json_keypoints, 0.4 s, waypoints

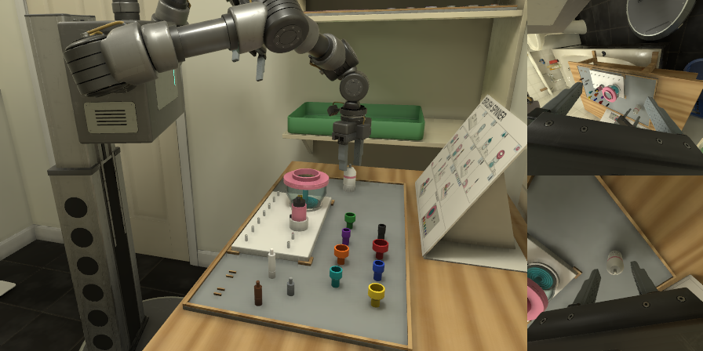R 620 -24 86, 0 0 -100, 72 70 0, 54. L 340 136 331, -6 -60 -80, 51 67 -53, 110. Base. Camera 420 -1072 440, -3 94 -35, 100 3 -2
{"right": {"points": [620.2, -23.5, 206.5, 593.6, -49.8, 86.6, 647.0, 1.8, 86.4]}, "left": {"points": [346.3, 207.5, 427.3, 372.9, 179.7, 296.4, 306.1, 92.4, 365.9]}, "base": [0.0, 0.0, 0.000]}

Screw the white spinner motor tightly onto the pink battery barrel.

{"right": {"points": [620.3, -23.6, 169.3, 593.8, -49.8, 49.4, 647.1, 1.9, 49.3]}, "left": {"points": [346.6, 207.2, 427.3, 373.2, 179.4, 296.4, 306.4, 92.1, 365.8]}}
